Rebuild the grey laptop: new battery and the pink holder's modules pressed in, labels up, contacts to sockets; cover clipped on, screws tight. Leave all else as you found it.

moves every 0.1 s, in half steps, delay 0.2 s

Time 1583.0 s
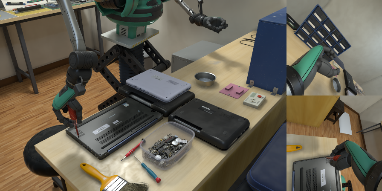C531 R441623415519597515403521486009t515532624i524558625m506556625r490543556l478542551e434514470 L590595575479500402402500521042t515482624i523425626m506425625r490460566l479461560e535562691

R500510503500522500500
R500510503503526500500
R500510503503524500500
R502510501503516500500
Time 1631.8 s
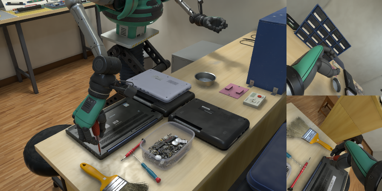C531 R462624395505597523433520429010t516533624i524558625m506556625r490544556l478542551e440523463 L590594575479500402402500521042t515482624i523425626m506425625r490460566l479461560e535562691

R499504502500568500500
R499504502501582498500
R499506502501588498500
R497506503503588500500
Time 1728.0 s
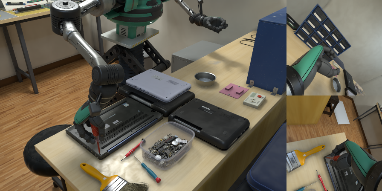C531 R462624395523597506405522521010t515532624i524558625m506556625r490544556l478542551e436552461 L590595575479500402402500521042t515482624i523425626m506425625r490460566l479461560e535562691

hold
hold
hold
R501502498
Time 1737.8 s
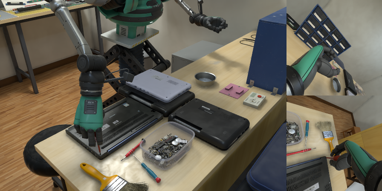C531 R462624394489597522500522403010t515533624i524558625m506556624r490544556l478542551e428527468 L590595575479500402402500521042t515482624i523425626m506425625r490460566l479461560e535562691

R499504502500534500500
R499504502500536500500
R497506500502536501500
R498506499502536501500
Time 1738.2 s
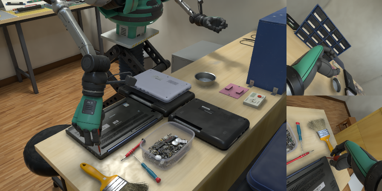C531 R462624394495597524478523405010t515533624i524558625m506556624r490544556l478542551e429528467 L590595575479500402402500521042t515482624i523425626m506425625r490460566l479461560e535562691

R500506500502536501500
R499504502500534500500
R499504502500532500500
R499506502500530500500
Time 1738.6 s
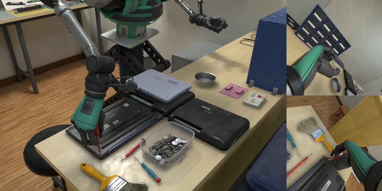C531 R462624394501597525454523414010t515533624i524558625m506556624r490544556l478542551e430531466 L590595575479500402402500521042t515482624i523425626m506425625r490460566l479461560e535562691

R497506500502526501500
R498504499503524500500
R500506500500524500500
R499506502500524500500
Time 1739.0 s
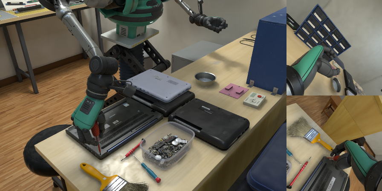C531 R462624394506597524437522426010t516533624i524558625m506556624r490544556l478542551e431533465 L590595575479500402402500521042t515482624i523425626m506425625r490460566l479461560e535562691

R499506502500518500500
hold
hold
hold
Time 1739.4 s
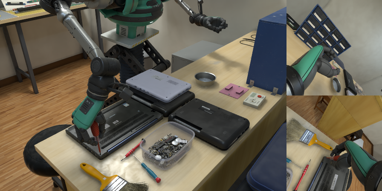C531 R462624395510597523426523437010t515533624i524558625m506556624r490544556l478542551e431536464 L590595575479500402402500521042t515482624i523425626m506425625r490460566l479461560e535562691

R500504500502506501500
R499504502502512501500
R499506502500516500500
R499506502500516500500
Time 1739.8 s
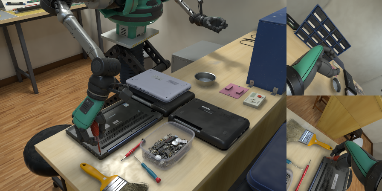C531 R462624395511597523424523439010t516533624i524558625m506556624r490544556l478542551e431536464 L590595575479500402402500521042t515482624i523425626m506425625r490460566l479461560e535562691

R499506502500518500500
R499504502500520500500
R499504502502522501500
R500506503502524501500
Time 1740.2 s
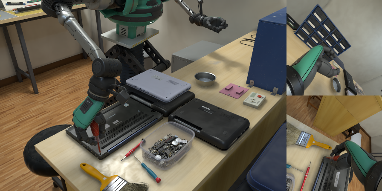C531 R462624395513597521418523448010t516533624i524558625m506556624r490544556l478542551e432538463 L590595575479500402402500521042t515482624i523425626m506425625r490460566l479461560e535562691

R500506503500528500500
R499506502500530500500
R499504502503532500500
R500506503503532500500
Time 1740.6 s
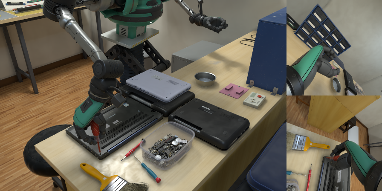C531 R462624395517597518410522463010t516533624i524558625m506556624r490544556l478542551e432541463 L590595575479500402402500521042t515482624i523425626m506425625r490460566l479461560e535562691

R500506503500534500500
R500504503500536500500
R500504503502536501500
R500506503502536501500
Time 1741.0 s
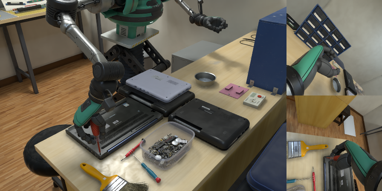C531 R462624395521597514404523486010t516533624i524558625m506556624r490544556l478542551e433546462 L590594575479500402402500521042t515482624i523425626m506425625r490460566l479461560e535562691

R500506503500534500500
R500504503500534500500
R500504503501532498500
R499506502503528500500
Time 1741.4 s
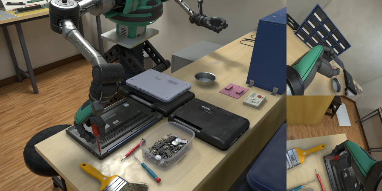C531 R462624396523597508403522511010t516533624i524558625m506556624r490544556l478542551e435551461 L590595575479500402402500521042t515482624i523425626m506425625r490460566l479461560e535562691

R502506501502526501500
R502504501502524501500
R502506501500522500500
R500506500500520500500
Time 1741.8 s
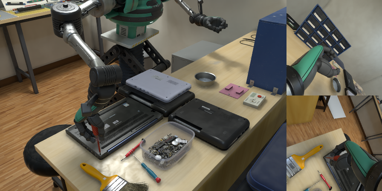C531 R462624396525597503408522531010t516533624i524558625m506556624r490544556l478542551e437554461 L590595575479500402402500521042t515482624i523425626m506425625r490460566l479461560e535562691

R499504502500514500500
hold
hold
hold
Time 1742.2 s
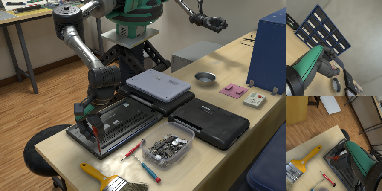C531 R462624396525597500413523544010t516533624i524558625m506556624r490544556l478542551e438556460 L590595575479500402402500521042t515482624i523425626m506425625r490460566l479461560e535562691

R500506500502502501500
R500506500502508501500
R500504500500514500500
R500506500500516500500
R500506500500518500500
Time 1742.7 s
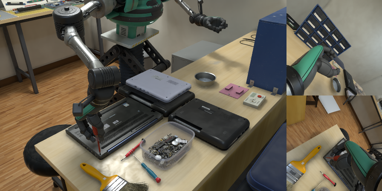C531 R462624396525597499414522546010t516532624i524558625m506556624r490544556l478542551e438557460 L590595575479500402402500521042t515482624i523425626m506425625r490460566l479461560e535562691

R502504501500518500500
R502504501500520500500
R500506500501524498500
R500506500501526498500
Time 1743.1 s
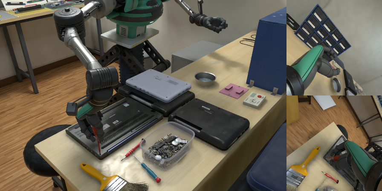C531 R462624396524597496420522555010t516533624i524558625m506556624r490544556l478542551e439557460 L590595575479500402402500521042t515482624i523425626m506425625r490460566l479461560e535562691

R502504501502528501500
R502504501502532501500
R502506501500534500500t501518494m500495498
R502506501500534500500
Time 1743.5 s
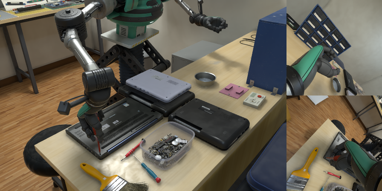C531 R462624397523597492432522570010t516532624i524558625m506556624r490544556l478542551e440559460 L590594575479500402402500521042t515482624i523425626m506425625r490460566l479461560e535562691

R502506501500534500500
R502504501501536498500
R500504500503536500500
R502506501502536501500
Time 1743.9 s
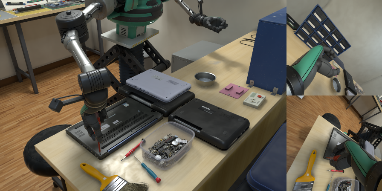C531 R463624397520597486451523584010t515533624i524558625m506556625r490544556l478542551e441560460 L590595575479500402402500521042t515482624i523425626m506425625r490460566l479461560e535562691

R502506501500534500500
R502506501500532500500
R500504500501530498500
R500504500501528498500
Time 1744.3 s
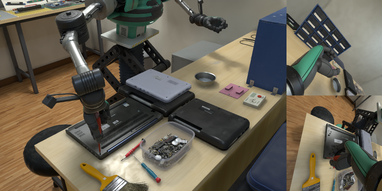C531 R463624397516597481474522594010t515533624i524558625m506556625r490544556l478542551e440560460 L590595575479500402402500521042t515482624i523425626m506425625r490460566l479461560e535562691

R502506501500524500500
R502506501502524501500
R500504500502522501500
R500504500501516498500
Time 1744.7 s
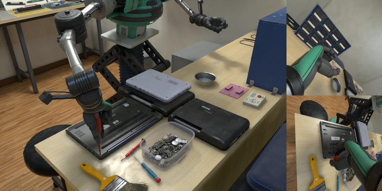C531 R463624397512597478494523597010t515532624i524558625m506556625r490544556l478542550e439559460 L590595575479500402402500521042t515482624i523425626m506425625r490460566l479461560e535562691

R499504502500508500500
hold
hold
R500494500
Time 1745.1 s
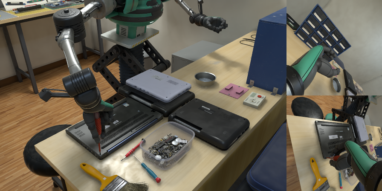C531 R463624397510597477505523597010t515533624i524558625m506556625r490544556l478542551e438558460 L590595575479500402402500521042t515482624i523425626m506425625r490460566l479461560e535562691

R498486499503494500500
R497486497500458500500
R496494499498418499500
R497498497497398500500
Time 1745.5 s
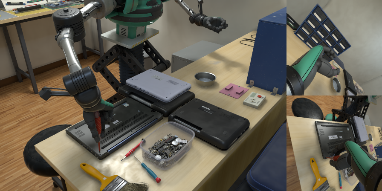C531 R463623397510597478504522597010t516533624i524558625m506556625r490544556l478542551e438558460 L590594575478500402402500522042t515482624i523425626m506425625r490460566l479461560e535562691

R498498496499394502500
R498498496499394502500
R497500495500394500500
R497500495500394500500
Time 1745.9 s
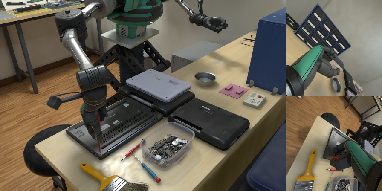C531 R463622396522597488443523579010t516533624i524558625m506556625r490544556l478542551e440558460 L590594575479500402402500521042t515482624i523425626m506425625r490460566l479461560e535562691

R499500494497394500500
R501500496497394500500
R501498496500394500500
R502498494500396500500
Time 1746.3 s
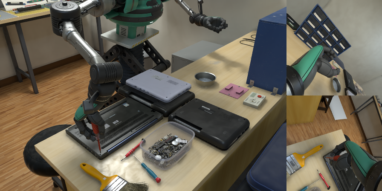C531 R463622396524597507404523516010t516533624i524558625m506556625r490544556l478542551e435551461 L590594575479500402402500521042t515482624i523425626m506425625r490460566l479461560e535562691

R502498494498396499500
R503500497498394499500
R503498497498394499500
R504498498500396497500
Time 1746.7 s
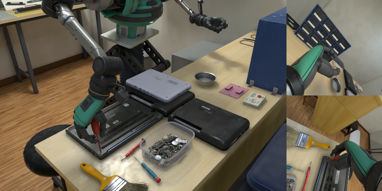C531 R462622395512597522420523444010t516533624i524558625m506556625r490544556l478542551e432536464 L590595575479500402402500521042t515482624i523425626m506425625r490460566l479461560e535562691

R504498498500396497500
R504500498497398497500
R504500498497404497500
R503498497497436497500
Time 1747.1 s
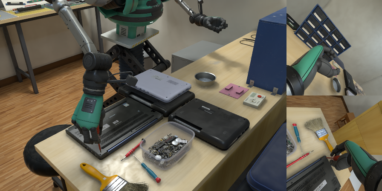C531 R462622395493596526482524405010t516533624i524558625m506556625r490544556l478542551e429526468 L590594575479500402402500521042t515482624i523425626m506425625r490460566l479461560e535562691

hold
hold
hold
R500502500
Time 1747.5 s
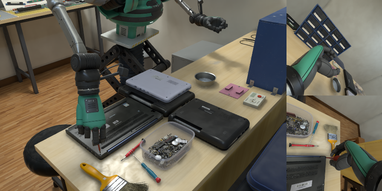C531 R462623394483597519528523407010t516533624i524558625m506556625r490544556l478542551e427525470 L590594575478500402402500522042t515482624i523425626m506425625r490460566l479461560e535562691

R498506499
R498510499
R500508500
hold
hold
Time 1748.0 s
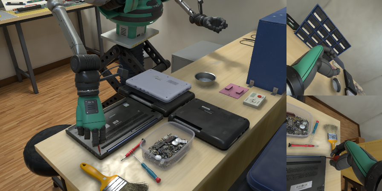C531 R462624394484597519528523407010t516533624i524558625m506556625r490544556l478542551e427526469 L590594575478500402402500522042t515482624i523425626m506425625r490460566l479461560e535562691

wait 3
R499502502502502501500
R499502502503508500500
R499504502501514498500
R499504502500516500500
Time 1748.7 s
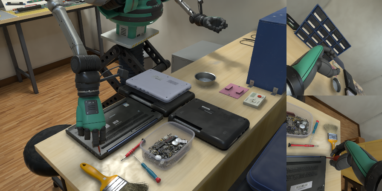C531 R462624394484597519527523407010t515533624i524558625m506556625r490544556l478542551e427526469 L590595575479500402402500521042t515482624i523425626m506425625r490460566l479461560e535562691

R500504503500518500500
R499504502502520501500
R499504502502520501500
R499506502502524501500
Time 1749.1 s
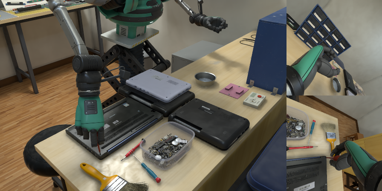C531 R462624394486597521517523404010t515533624i524558625m506556625r490544556l478542551e428526469 L590595575479500402402500521042t515482624i523425626m506425625r490460566l479461560e535562691

R499506502500526500500
R499504502500528500500
R499504502503530500500
R499506502503534500500
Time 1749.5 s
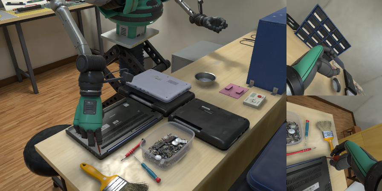C531 R462624394490597523500523403010t515533624i524558625m506556625r490544556l478542551e429526468 L590595575479500402402500521042t515482624i523425626m506425625r490460566l479461560e535562691

R499506502502536501500
R499504502502536501500
R499504502500536500500
R499506502500536500500
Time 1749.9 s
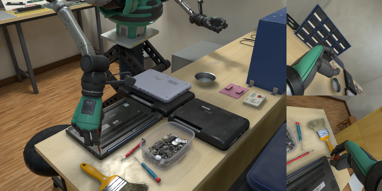C531 R462624394495597525477523405010t515533624i524558625m506556625r490544556l478542551e430527467 L590594575479500402402500521042t515482624i523425626m506425625r490460566l479461560e535562691

R499506502502534501500
R499504502502534501500
R499504502502534501500
R499506502501530498500
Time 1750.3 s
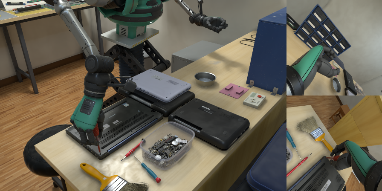C531 R462624395502597525454523414010t515533624i524558625m506556625r490544556l478542551e431529466 L590594575479500402402500521042t515482624i523425626m506425625r490460566l479461560e535562691

R499506502501526498500
R499504502500526500500
R499504502502524501500
R500506500502522501500
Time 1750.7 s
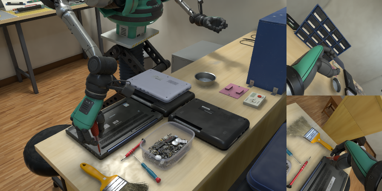C531 R462624395507597524437524426010t515533624i524558625m506556625r490544556l478542551e431532465 L590594575479500402402500521042t515482624i523425626m506425625r490460566l479461560e535562691

R500506500502518501500
hold
R502506501500502500500
hold
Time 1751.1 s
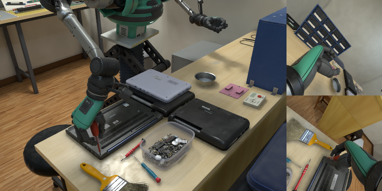C531 R462624395510597523426523437010t515533624i524558625m506556625r490544556l478542551e432534464 L590595575479500402402500521042t515482624i523425626m506425625r490460566l479461560e535562691

hold
R499506502500504500500
R499506502500510500500
R502506501501514498500
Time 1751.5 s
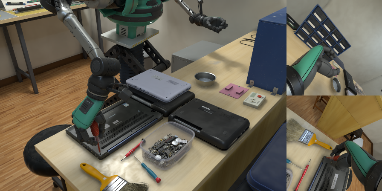C531 R462624395511597523425523438010t515533624i524558625m506556625r490544556l478542551e432534464 L590595575479500402402500521042t515482624i523425626m506425625r490460566l479461560e535562691

R502506501501516498500
R502504501500518500500
R500504503502518501500
R499506502502520501500
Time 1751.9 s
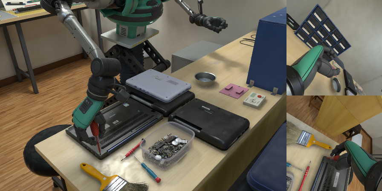C531 R462624395514597522419523446010t515533624i524558625m506556625r490544556l478542551e432536463 L590594575479500402402500521042t515482624i523425626m506425625r490460566l479461560e535562691

R499506502500524500500
R500504503500526500500
R500504503501528498500
R500506500501530498500
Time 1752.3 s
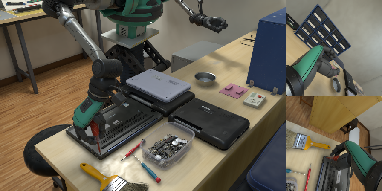C531 R462624395516597519412523459010t515533624i524558625m506556625r490544556l478542551e432538463 L590595575479500402402500521042t515482624i523425626m506425625r490460566l479461560e535562691

R500506503502534501500
R500504503502536501500
R500504503500536500500
R500504503501534498500
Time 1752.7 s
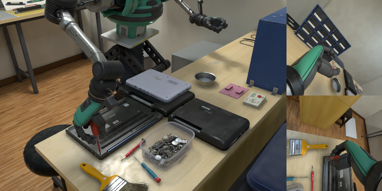C531 R462624396520597515405523480010t515533624i524558625m506556625r490544556l478542551e433543462 L590595575479500402402500521042t515482624i523425626m506425625r490460566l479461560e535562691

R500506503501536498500
R500504503502536501500
R500504503502534501500
R502506501500532500500
